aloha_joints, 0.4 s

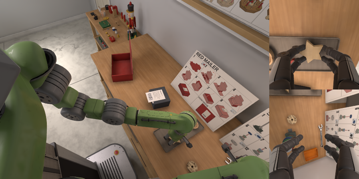R joints 18 -7 83 49 56 -136 39, 565 -332 220, 32 -1 -95, 94 -7 32, 60, tips 19 -38 146, 18 38 147, -18 37 147, -18 -37 147. L joints -36 11 63 19 37 -113 74, 497 -101 35, 0 0 -100, -100 -2 0, 42, tips 18 28 147, 18 -30 146, -18 -29 146, -18 29 146. Torso joints 721. Base. Camera 218 -209 870, 24 51 -82, 88 -47 -4
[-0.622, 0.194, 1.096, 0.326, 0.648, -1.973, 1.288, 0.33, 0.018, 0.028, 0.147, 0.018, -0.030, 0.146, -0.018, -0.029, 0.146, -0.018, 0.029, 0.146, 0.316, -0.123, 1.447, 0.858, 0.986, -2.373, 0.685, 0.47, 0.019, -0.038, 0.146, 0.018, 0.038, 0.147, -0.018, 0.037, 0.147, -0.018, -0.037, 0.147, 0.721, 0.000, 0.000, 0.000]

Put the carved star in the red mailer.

[-0.580, 0.119, 1.382, 0.294, 0.732, -2.198, 1.397, 0.19, 0.018, 0.016, 0.143, 0.018, -0.013, 0.142, -0.018, -0.013, 0.142, -0.018, 0.013, 0.142, 0.315, -0.124, 1.448, 0.859, 0.985, -2.373, 0.685, 0.48, 0.019, -0.038, 0.147, 0.018, 0.038, 0.146, -0.018, 0.038, 0.147, -0.018, -0.038, 0.147, 0.721, 0.000, 0.000, 0.000]
